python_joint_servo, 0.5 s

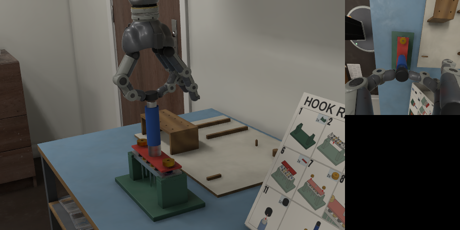R joints -28 28 -64 115 14 65 -66, 485 -198 242, 1 0 -100, 100 -8 1, 27, tips 0 -27 157, 30 106 171, 0 23 159, -30 95 176. Torso joints 772. Base. Camera -24 -1138 540, 49 82 -31, 85 -53 -5
arm.servo_j([-0.481, 0.495, -1.118, 2.004, 0.245, 1.141, -1.148])
arm.gripper.move(0.027)
arm.move_thumb(0.000, -0.027, 0.157)
arm.move_index(0.030, 0.106, 0.171)
arm.move_middle(0.000, 0.023, 0.159)
arm.move_ring(-0.030, 0.095, 0.176)
torso.move(0.772)
base.move(0.000, 0.000, 0.000)

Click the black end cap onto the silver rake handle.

arm.servo_j([-0.470, 0.504, -1.105, 2.010, 0.261, 1.126, -1.152])
arm.gripper.move(0.012)
arm.move_thumb(0.000, -0.023, 0.156)
arm.move_index(0.030, 0.108, 0.170)
arm.move_middle(0.000, 0.016, 0.157)
